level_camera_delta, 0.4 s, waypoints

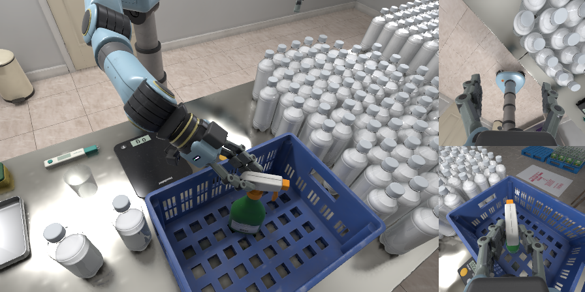R 87 417 274, 79 58 -20, -24 0 -97, 26. L 308 361 998, -1 100 0, -24 0 -97, 104. Camera 640, 5 76 65, 100 -6 0

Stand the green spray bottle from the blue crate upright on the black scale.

R501501503500500500489 L500500500
